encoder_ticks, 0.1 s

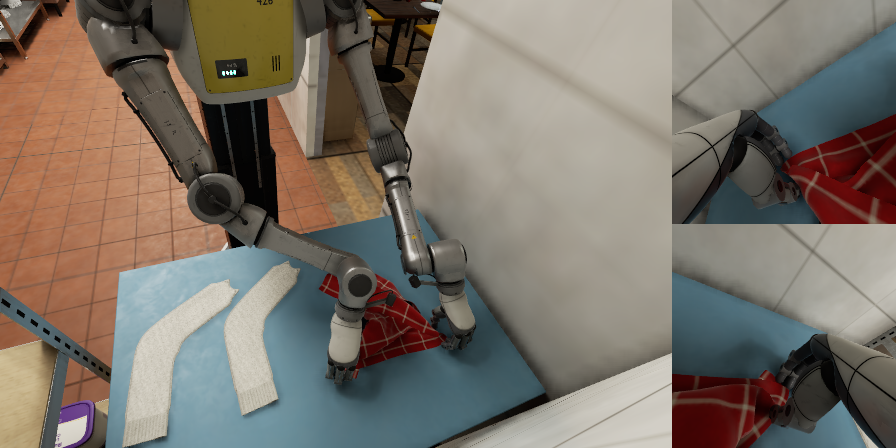R joints 46 -1 -63 44 5 -75 104, 698 -13 856, 0 0 -100, 77 -63 0, 30, tips 14 24 134, 25 71 135, 7 70 135, -11 70 131. L joints 32 16 -26 58 12 -47 28, 752 252 856, 0 0 -100, -100 0 0, 34, tips 14 -21 135, 25 -73 135, 6 -70 135, -11 -71 132. Torso joints 929. Base. Camera 872 -219 1642, -54 38 -75, 48 87 10
2574,2033,1337,2551,2100,1191,3228,30,14,24,134,25,71,135,7,70,135,-11,70,131,2418,2234,1747,2703,2186,1509,2371,34,14,-21,135,25,-73,135,6,-70,135,-11,-71,132,929,0,0,2048

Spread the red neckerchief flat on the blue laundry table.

2578,2033,1324,2542,2109,1197,3234,22,15,28,134,25,66,135,7,65,135,-11,65,131,2417,2231,1746,2693,2180,1523,2375,22,15,-29,134,25,-68,135,6,-65,135,-11,-65,132,929,0,0,2048
